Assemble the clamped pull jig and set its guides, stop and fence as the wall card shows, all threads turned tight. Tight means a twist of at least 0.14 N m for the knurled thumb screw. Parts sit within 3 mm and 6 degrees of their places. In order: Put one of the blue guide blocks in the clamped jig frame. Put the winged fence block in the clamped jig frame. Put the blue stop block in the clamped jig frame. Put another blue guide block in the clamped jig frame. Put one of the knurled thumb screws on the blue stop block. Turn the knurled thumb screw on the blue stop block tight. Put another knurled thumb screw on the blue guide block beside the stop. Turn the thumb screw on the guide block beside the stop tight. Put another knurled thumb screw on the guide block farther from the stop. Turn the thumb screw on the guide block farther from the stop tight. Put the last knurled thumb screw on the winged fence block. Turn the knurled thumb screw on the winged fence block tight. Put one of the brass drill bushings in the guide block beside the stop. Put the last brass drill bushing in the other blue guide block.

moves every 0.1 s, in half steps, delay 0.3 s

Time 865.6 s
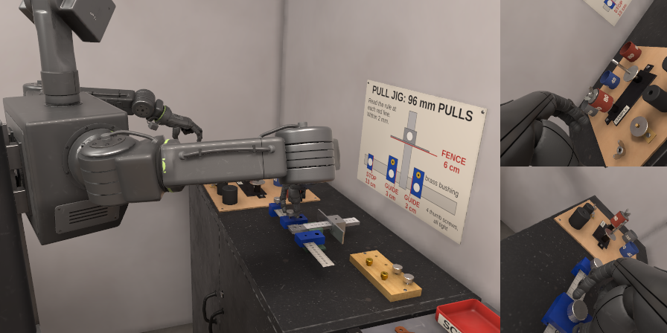C519 R530619507501600500469501595010t501525605i524557605m506537559r492534553l482534547e524552417 L452600598519594528406526477053t512494604i520428605m505428606r492466556l482467550e348559566

Rt508505499i496494498
Ri496494498
Rt509504499i496494498
Rt509505498i495494497
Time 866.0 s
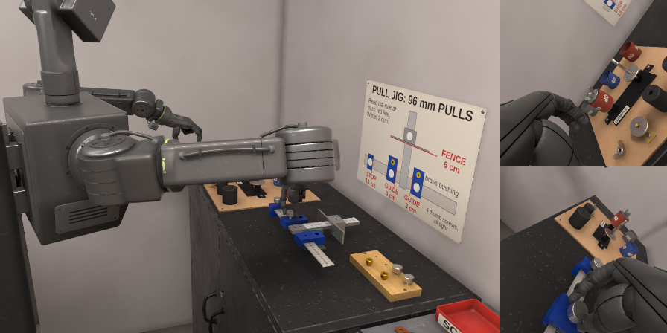C519 R530619507501600500469501595000t502533604i523550605m506537559r492534553l482534547e524552417 L452600598519594528406526477053t512494604i520428605m505428606r492466556l482467550e348559566

Rt510506498i495494497
Rt510507497i495493497
Rt510509497i496492498
R498498498t509510497
